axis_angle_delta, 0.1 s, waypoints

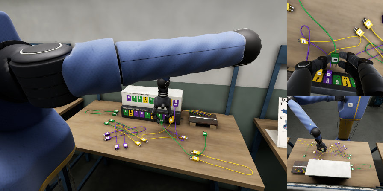R 687 -404 116, 5 3 -100, -16 99 2, 19, tips 0 -22 176, 15 20 178, -15 19 178. Base. Camera -221 -563 667, 88 27 -38, 29 -96 -2

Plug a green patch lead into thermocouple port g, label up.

position: 7.1 3.3 -3.6; rotation: 0.01 -0.15 -0.99 3.9; gripper: 0.4; thumb: 0.0 2.3 -1.0; index: 0.0 -1.9 -0.7; middle: 0.0 -1.8 -0.7
base: 0.0 0.0 0.0
